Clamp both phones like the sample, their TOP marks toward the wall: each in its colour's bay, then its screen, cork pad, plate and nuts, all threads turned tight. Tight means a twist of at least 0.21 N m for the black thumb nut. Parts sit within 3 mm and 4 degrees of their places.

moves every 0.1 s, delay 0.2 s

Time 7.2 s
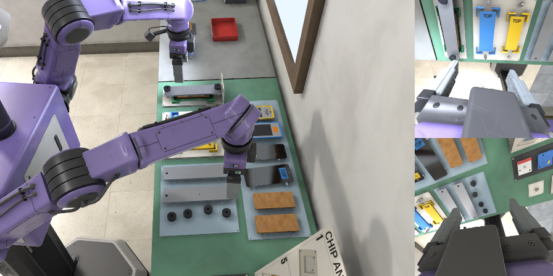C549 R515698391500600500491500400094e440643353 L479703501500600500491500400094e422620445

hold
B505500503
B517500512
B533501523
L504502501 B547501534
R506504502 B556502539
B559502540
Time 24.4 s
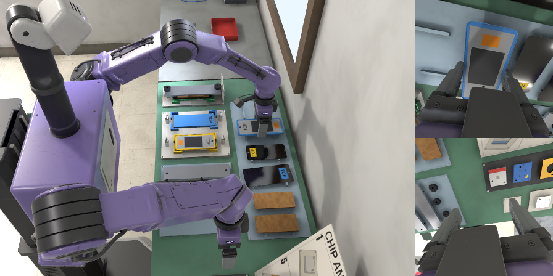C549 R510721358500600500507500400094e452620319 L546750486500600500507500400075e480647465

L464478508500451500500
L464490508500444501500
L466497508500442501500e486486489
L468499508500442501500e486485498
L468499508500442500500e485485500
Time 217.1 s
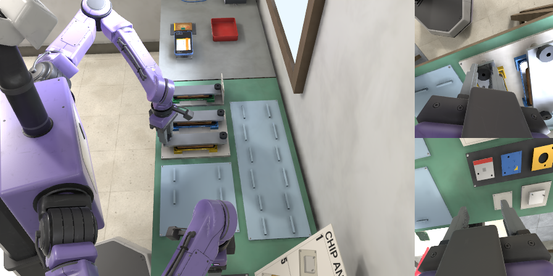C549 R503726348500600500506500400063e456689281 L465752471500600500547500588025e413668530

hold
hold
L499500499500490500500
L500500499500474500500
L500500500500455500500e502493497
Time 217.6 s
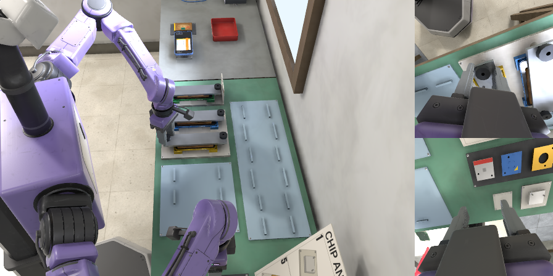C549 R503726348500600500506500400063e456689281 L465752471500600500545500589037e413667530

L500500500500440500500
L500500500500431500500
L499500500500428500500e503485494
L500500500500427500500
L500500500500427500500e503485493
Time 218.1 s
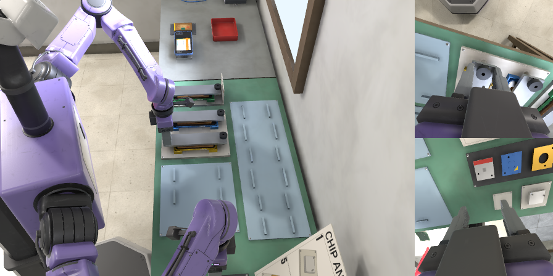C549 R503726348500600500506500400063e456689281 L465752471500600500463500593037e414662528

L500500500500427500500
L500499500500427500500e503483491
L500499500500427500500
L500499500500426500500e504482489
L500500500500426500500
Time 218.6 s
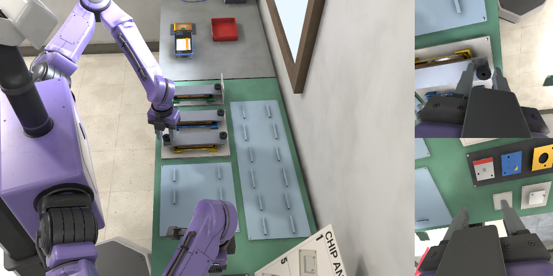C549 R503726348500600500506500400063e456689281 L465752470500600500400500509037e416655524

L500500500500427501500e505480486
L500500500500427500500
L500500500500427500500e505478482
L499500500500427500500
L499500500500427500500e505477478
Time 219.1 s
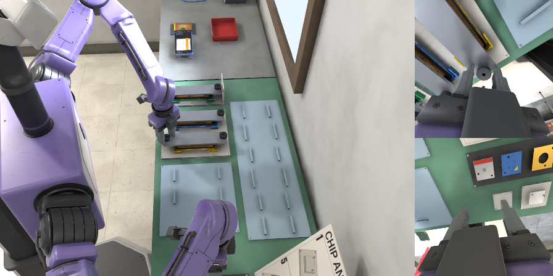C549 R503726348500600500506500400063e456689281 L465752470500600500447500415037e418645517

L500500500500427500500
L500500500500427500500
L500499500500427500500e506475468
L500499500500427500500
L500499500500427500500
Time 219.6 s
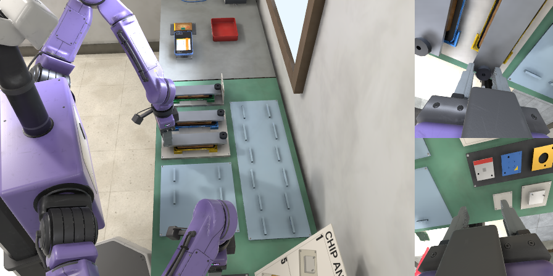C549 R503726348500600500506500400063e456689281 L465752470500600500552500415037e421634505

L500500501500427500500e506480462
L500500501500431500500
L500500500500438500500
L500500500500453499500e503491476
L500500500500471499500
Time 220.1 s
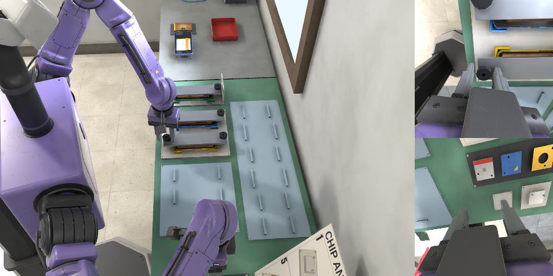C549 R503726348500600500506500400063e456689281 L465752470500600500600500504037e424626489

L500500500500487500480
hold
hold
hold
L500500500500510500500
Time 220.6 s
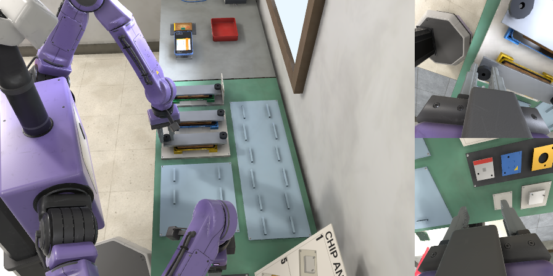C549 R503726348500600500506500400063e456689281 L465752470500600500595500530025e424625486

L500500500500526500500
L500500500500545500500
L500500500500560500500e495514535
L500500500500569500500
L500500500499573500500
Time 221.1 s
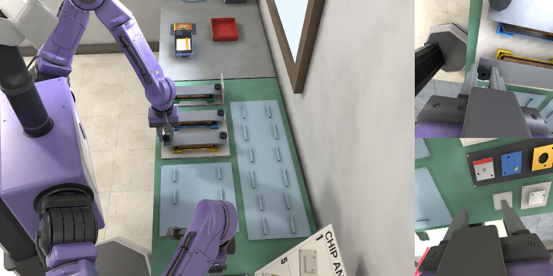C549 R503726348500600500506500400063e456689281 L465752470500600501599500486025e423627491

L500500500499573501500e493524542
L500500500499573501500
L500500500500573500500e493528537
L500500500500574500500
L500500500500574500500e493528530
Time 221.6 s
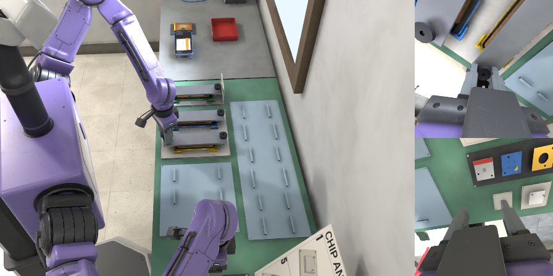C549 R503726348500600500506500400063e456689281 L465752470500600500532500405026e420637509

L500500500500573500500
L500500500500573500500e493526523
L500500500499573500500
L500500501499574500500
L500500501500574500500e495522516
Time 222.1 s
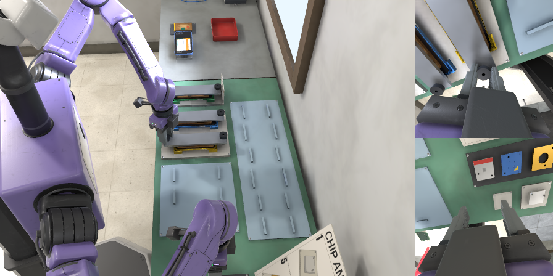C549 R503726348500600500506500400063e456690281 L465752470500600500430500429025e417648519

L500500501500574500500
L500500501500573500500e496520512
L500500501500573500500e496519510
L500500501500573500500
L500500501500574500500e496519509
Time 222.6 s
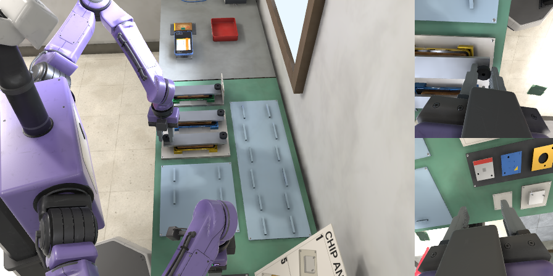C549 R503726347500600500506500400063e456689281 L465752470500600500405500531025e415657525

L500500501500574500500
L500500501500574500500
L500500501500574500500e497515506
L500500500500570500500
L500500500500563500500
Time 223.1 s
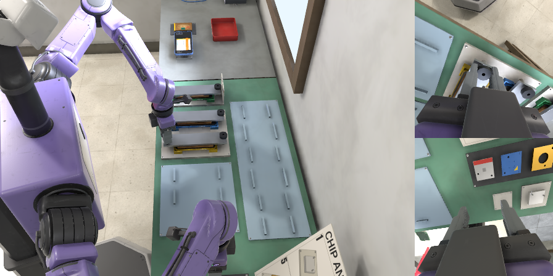C549 R503726347500600500506500400063e456689281 L465752470500600500485500599025e414664528

L500500500500547500500
L500500500500527500500
hold
hold
hold
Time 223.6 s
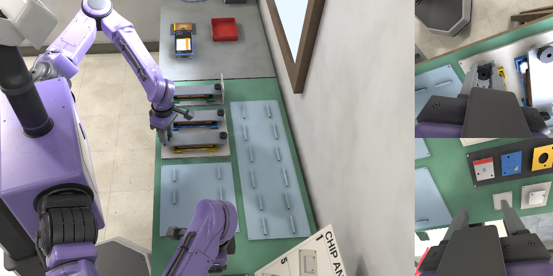C549 R503726348500600500506500400063e456689281 L465752470500600500547500588025e413667530

L500500500500500500512
hold
hold
L500500500
L500500500500497500500e499502501
L500500500500482500500e499501501
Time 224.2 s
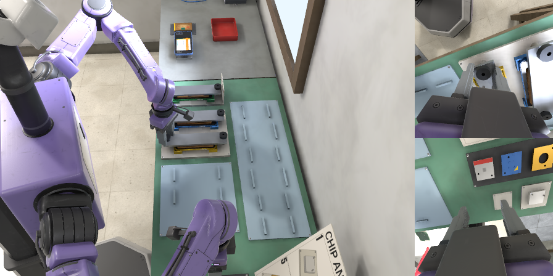C549 R503726348500600500506500400063e456689281 L465752470500600500547500588037e413667530

L500500500500465500500
L500500500500446500500
L500500500500435500500e502487496
L500499500500429500500
L500499500500427500500e502486495
